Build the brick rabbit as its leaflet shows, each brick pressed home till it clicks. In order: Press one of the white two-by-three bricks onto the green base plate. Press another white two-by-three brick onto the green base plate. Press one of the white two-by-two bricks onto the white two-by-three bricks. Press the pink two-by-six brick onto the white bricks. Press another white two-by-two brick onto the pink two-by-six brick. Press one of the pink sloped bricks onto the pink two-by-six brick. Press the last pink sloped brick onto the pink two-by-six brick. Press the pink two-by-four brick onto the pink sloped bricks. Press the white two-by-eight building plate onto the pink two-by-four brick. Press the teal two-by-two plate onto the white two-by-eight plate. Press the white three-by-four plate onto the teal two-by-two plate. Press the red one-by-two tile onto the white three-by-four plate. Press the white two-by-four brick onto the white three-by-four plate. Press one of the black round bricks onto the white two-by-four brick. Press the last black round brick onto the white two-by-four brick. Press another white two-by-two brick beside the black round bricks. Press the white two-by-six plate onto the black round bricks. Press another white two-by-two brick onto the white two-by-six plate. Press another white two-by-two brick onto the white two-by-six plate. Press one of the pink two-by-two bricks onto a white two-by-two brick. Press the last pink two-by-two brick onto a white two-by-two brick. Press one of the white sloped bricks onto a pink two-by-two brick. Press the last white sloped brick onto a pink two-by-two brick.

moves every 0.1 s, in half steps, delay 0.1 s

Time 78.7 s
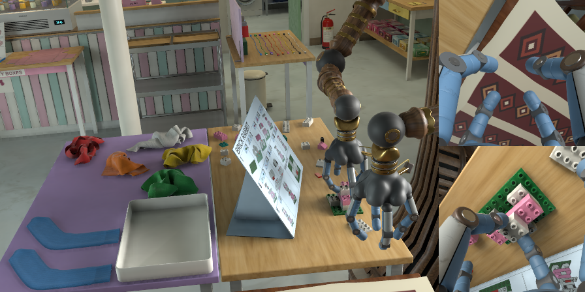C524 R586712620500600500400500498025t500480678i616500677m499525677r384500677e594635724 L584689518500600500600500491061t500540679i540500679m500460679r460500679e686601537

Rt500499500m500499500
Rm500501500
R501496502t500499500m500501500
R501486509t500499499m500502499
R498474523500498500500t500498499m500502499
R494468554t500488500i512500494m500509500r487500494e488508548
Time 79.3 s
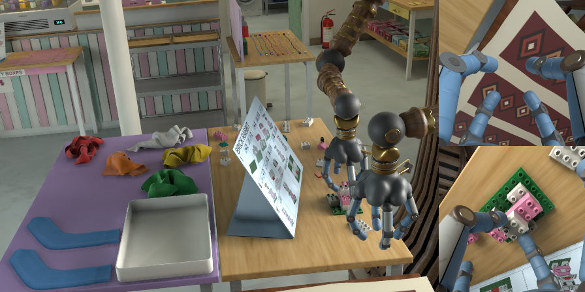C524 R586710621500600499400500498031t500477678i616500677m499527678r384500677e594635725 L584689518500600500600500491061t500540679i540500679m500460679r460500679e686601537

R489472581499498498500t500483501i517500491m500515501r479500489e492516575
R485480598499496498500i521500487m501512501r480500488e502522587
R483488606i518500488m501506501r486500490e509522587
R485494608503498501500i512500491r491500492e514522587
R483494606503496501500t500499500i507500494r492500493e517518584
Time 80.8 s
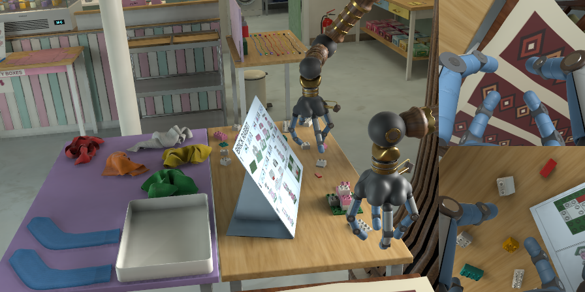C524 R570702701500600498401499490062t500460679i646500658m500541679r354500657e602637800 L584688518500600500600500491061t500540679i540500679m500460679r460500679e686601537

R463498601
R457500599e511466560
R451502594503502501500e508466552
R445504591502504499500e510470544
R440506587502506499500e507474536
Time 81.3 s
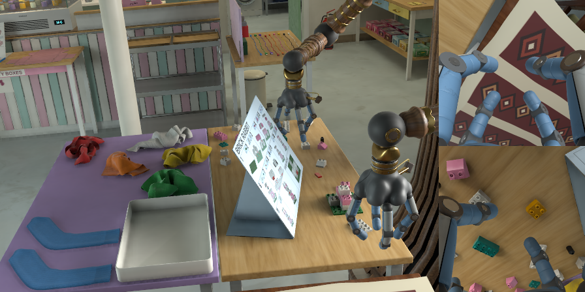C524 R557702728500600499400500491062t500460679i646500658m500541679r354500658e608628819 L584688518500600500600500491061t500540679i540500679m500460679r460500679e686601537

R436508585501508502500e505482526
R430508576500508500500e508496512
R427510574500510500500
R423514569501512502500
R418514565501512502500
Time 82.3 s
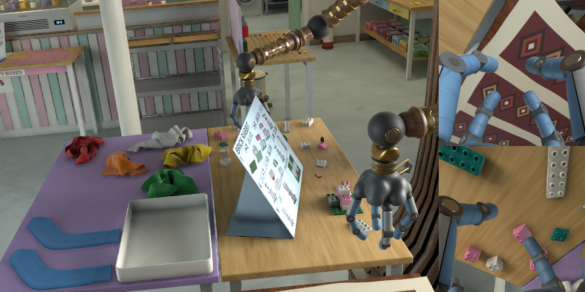C524 R514710765502600499401502511062t500460679i646500658m500541679r354500658e601620822 L584689518500600500600500491061t500540679i540500679m500460679r460500679e686601537

R446520531502510503500
R466518517
R482514509499502503500
R496508505499502503500
hold
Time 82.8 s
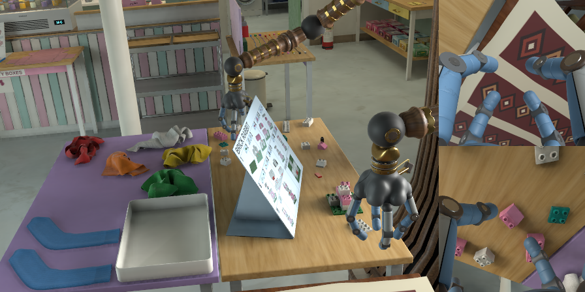C524 R502715771501600499402501518062t500460679i646500658m500541679r354500658e594619816 L584689518500600500600500491061t500540679i540500679m500460679r460500679e686601537

hold
hold
R501512502501500502500t500504500m500495500
R501524502503498501500
R502530503t500504500m500495500
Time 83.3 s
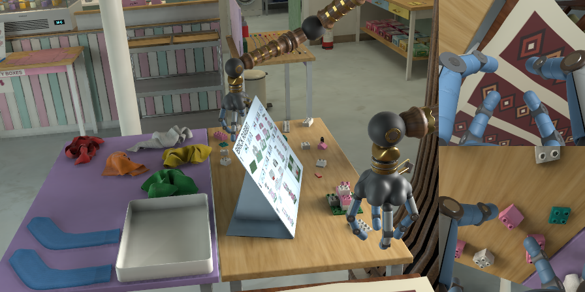C524 R502717771500600500402500518057t500462679i646500658m500539679r354500658e594619815 L584688518500600500600500491061t500540679i540500679m500460679r460500679e686601537

R502530503t500504500m500495500
R503524501t500504500m500495500
R503514501t500504500m500495500
R502506503t500504500m500495500
Rt500504500m500495500
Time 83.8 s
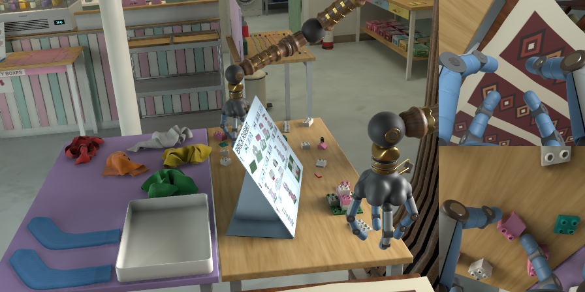C524 R502723772500600500401500517044t500468679i646500658m500531679r354500658e594622812 L584688518500600500600500491061t500540679i540500679m500460679r460500679e686601537

Rt500504500m500495500
R501498502t500504501m500494500
Rt500504501m500494500
Rt500505500m500494500
Rt500506499m500494499
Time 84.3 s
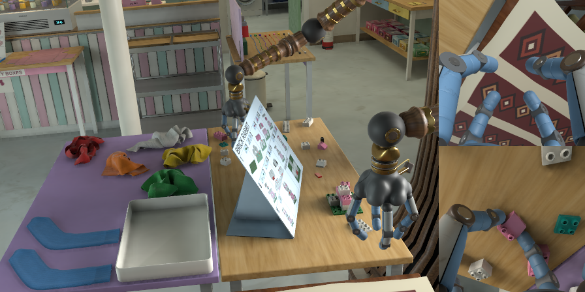C524 R502723772500600500401500517030t500474680i646500658m500524679r354500658e594622812 L584689518500600500600500491061t500540679i540500679m500460679r460500679e686601537

Rt500504498m500495497
Rt500508495i496500503m500488493r504500503
Rt500512493i493500506m500482489r507500506
R503494501i492500506m499482490r508500506
R507480500t500512494i492500506r508500506e499490510
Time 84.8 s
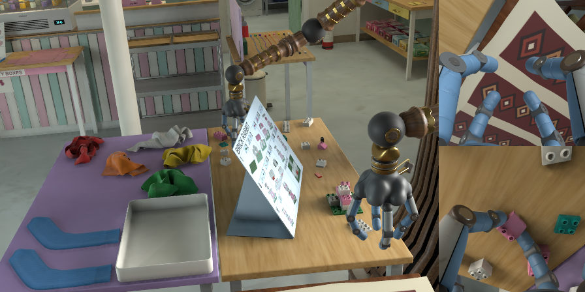C524 R502723772500600500401500517026t500476679i641500662m501522678r359500662e594622812 L584689518500600500600500491061t500540679i540500679m500460679r460500679e686601537

R517462496500498500500i492500506r508500506e504488521
R538448485500492500500i492500505r508500505e520492530
R560442471500488500500i492500505r508500505e530498535
R576446462500486500500i492500505r508500505e534500533
R586456453499484498500i492500505r508500505e534504526
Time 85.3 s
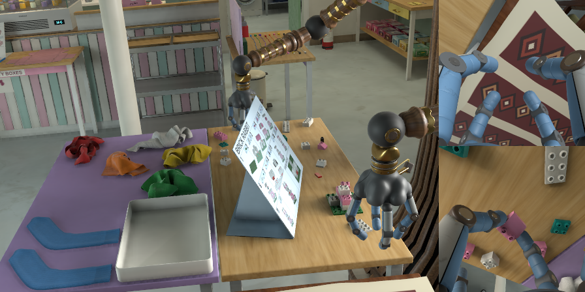C524 R512711767499600501401499511026t500476679i629500670m500522678r371500670e599620820 L584689518500600500600500491061t500540679i540500679m500460679r460500679e686601537

R588464445499482498500i491500505r509500505e528506517
R586472441499482498500i492500504r508500504e521508510
R585476437499484496500e514510503
R582480432499486496500i496500502r505500502e508512495
R578482425499486498500e500514486
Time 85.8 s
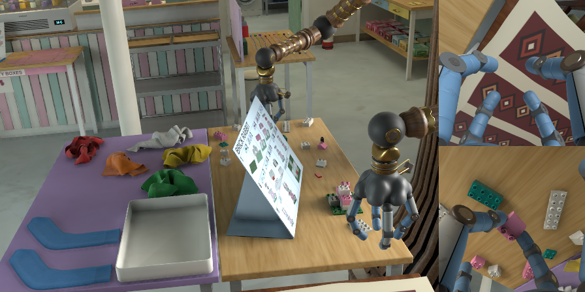C524 R535702750499600501400499495026t500476679i618500676m500522678r382500676e608622826 L584689518500600500600500491061t500540679i540500679m500460679r460500679e686601537

R575484420499488498500e493516478
R569488419501490497500
R563490414499490498500
R560492408499492498500
R555492409500494500500
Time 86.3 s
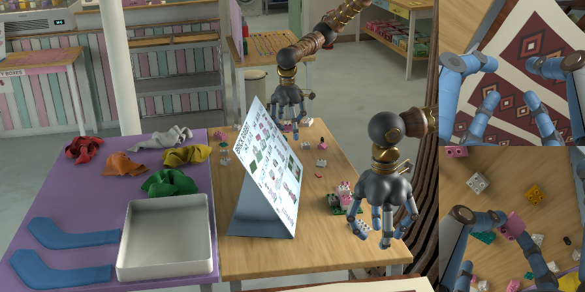C524 R554698727499600500401499484026t500476679i616500677m500522678r385500677e607627819 L584688518500600500600500491061t500540679i540500679m500460679r460500679e686601537

R549496406499494498500e470520436
R545498404e467520431
R541498402500496500500
R538500401
R534502399
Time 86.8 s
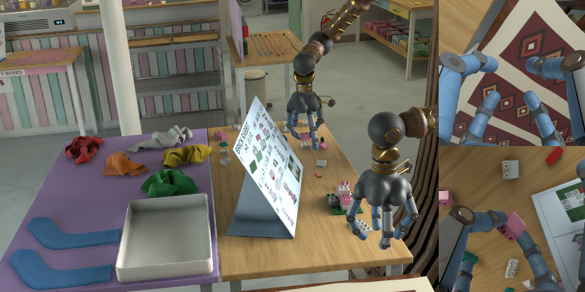C524 R566698700500600501402500480026t500476679i616500677m500522678r385500677e599634801 L584689518500600500600500491061t500540679i540500679m500460679r460500679e686601537

R531502398e478516412
R530502399e477510410
R527502399496502501500e479508409
R523502396e481504405
R522502398498502501500e482498402
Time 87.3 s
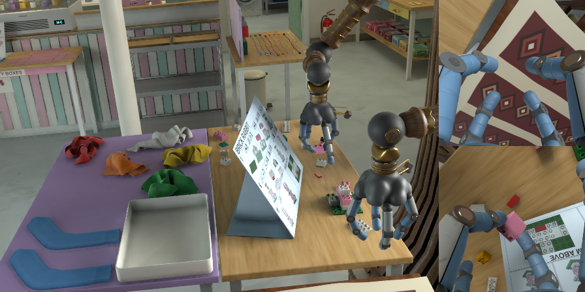C524 R574699671500600501402501481026t500476679i616500677m500522678r385500677e593638775 L584689518500600500600500491061t500540679i540500679m500460679r460500679e686601537

R522502398498502501500e483492401
R520500396497502502500e483488401
R519498397497504502500e486482402
R519496397497504502500e489476399
R519496397497504502500e491472398
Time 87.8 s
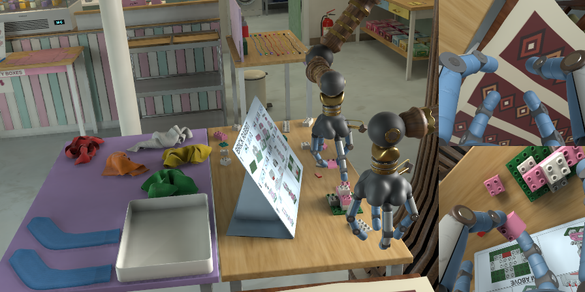C524 R580699641500600502401501484026t500476679i616500677m500522678r385500677e588635747 L584688518500600500600500491061t500540679i540500679m500460679r460500679e686601537

R519498397497504502500e497472400
R518506400497504502500e505470401
R518518410496504501500e513472410
R512532435e517484434
R505540463e516494459
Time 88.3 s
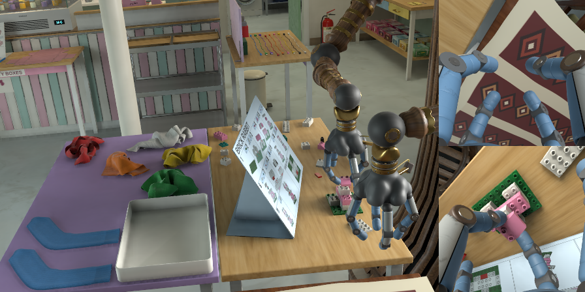C524 R585703614500600502401501488026t500476679i616500677m500522678r385500677e588628720 L584689518500600500600500491061t500540679i540500679m500460679r460500679e686601537

R499534484e512500478
R498520497497502502500
R498508504
R499500503
hold
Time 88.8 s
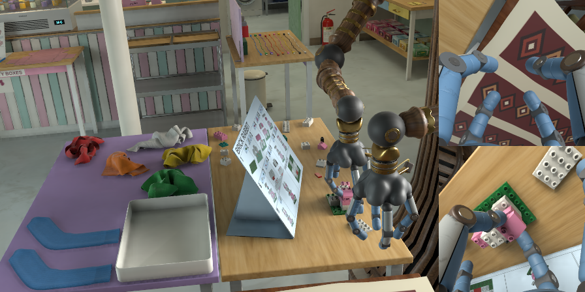C524 R585710611500600501401500489026t500476679i616500677m500522678r385500677e591628714 L584688518500600500600500491061t500540679i540500679m500460679r460500679e686601537

hold
R501502504500498500500
R501504509502496499500
R499504510
R500504507
R502504503
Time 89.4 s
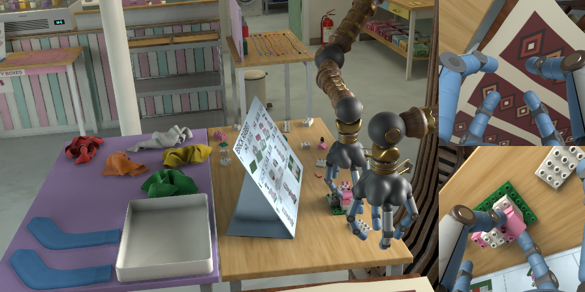C524 R585711612500600501401500487026t500476679i616500677m500522678r385500677e591628715 L584689518500600500600500491061t500540679i540500679m500460679r460500679e686601537

R504504502
hold
R503500505
hold
R502500506
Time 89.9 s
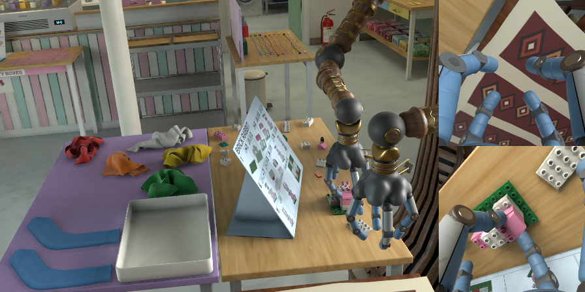C524 R585712612500600501401500487026t500476679i616500677m500522678r385500677e592628715 L584689518500600500600500491061t500540679i540500679m500460679r460500679e686601537

R499498503
R498498501
R501500502
R504500502
hold
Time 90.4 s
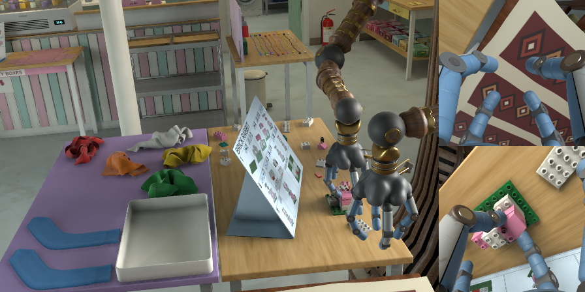C524 R585712612500600501401500487026t500476679i616500677m500522678r385500677e592628715 L584689518500600500600500491061t500540679i540500679m500460679r460500679e686601537

hold
hold
R504504502t500518490i501500499m499475485r498500499
R504510502t500523487m499468480
R502512503t500523486m500468479r499500500
R502512503i499500500
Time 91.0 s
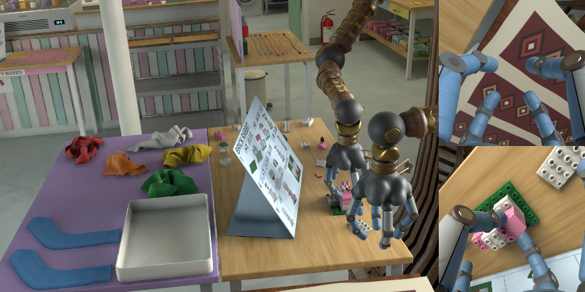C524 R585712612500600501401500487025t500477678i616500676m500522678r383500676e592629715 L584688518500600500600500491061t500540679i540500679m500460679r460500679e686601537

R502512503r501500501
R502514503
hold
R502512503
R502504503
R502498503
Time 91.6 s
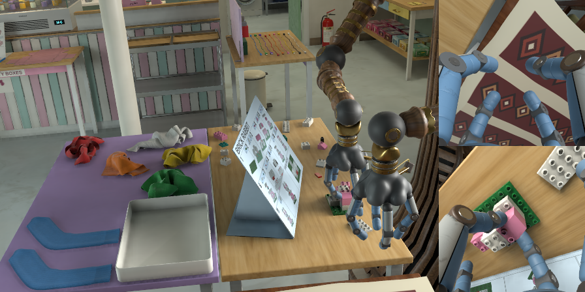C524 R585713612500600501401500487025t500477678i615500677m500522678r384500677e592629715 L584689518500600500600500491061t500540679i540500679m500460679r460500679e686601537

R502498503
hold
hold
hold
hold
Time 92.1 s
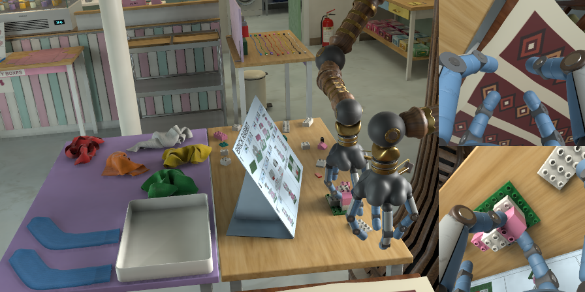C524 R585713612500600501401500487025t500477678i615500677m500522678r384500677e592629715 L584688518500600500600500491061t500540679i540500679m500460679r460500679e686601537

R501498502t500517491m500474485
Rt500506497m500491496
Rt500499500m500501500
R501496502m500501500
R501486509500498500500t500499499m500502499
R500474519500496500500t500498499m500502499
R502474547500490500500t500494500i507500497m500506500r493500496e482506543
R501482575500484500500t500488501i519500490m500512501r483500491e483516569
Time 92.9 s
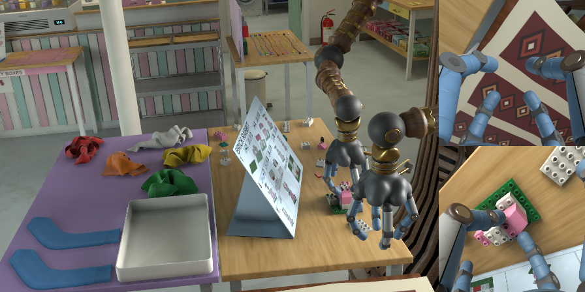C524 R585709615500600501401500484032t500474678i615500677m500525678r384500677e591629717 L584689518500600500600500491061t500540679i540500679m500460679r460500679e686601537

R502494594500482500500t500487501i520500489m500514501r477500486e489524586
R501504604500480500500i516500490e498526592
R502510606502478499500i513500490r489500491e504524593
R502512606502478499500i510500492r492500493e505520592
R502510606502478499500r494500495e505514592
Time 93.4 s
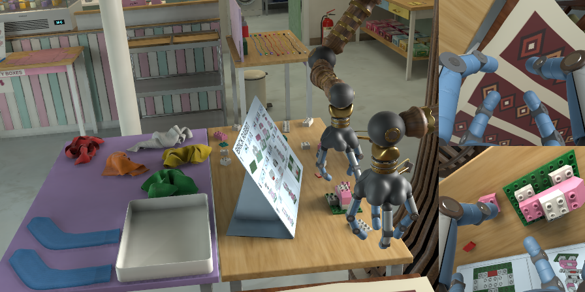C524 R585709641499600499406499466060t500460679i640500662m500540679r360500662e590636743 L584688519500600500600500491061t500540679i540500679m500460679r460500679e686601537

R505508607502478499500e505508592
R505508607503478501500i502500499e505500592
R503506608504478499500e502492592
R503506608503478498500e501484593
R503506608503478498500r500500499e499476594
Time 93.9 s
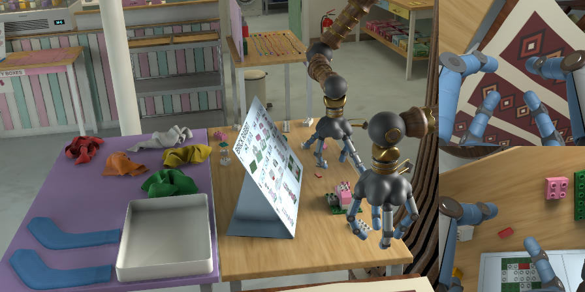C524 R586711667499600499414499449061t500459679i646500657m500540679r354500658e592638772 L584688518500600500600500491061t500540679i540500679m500460679r460500679e686601537

R503504608502478499500i501500499e497470595
R503504608502480499500r499500499e497462595
R503502608502478499500i502500498
R503500608503478498500
R503500608503478498500
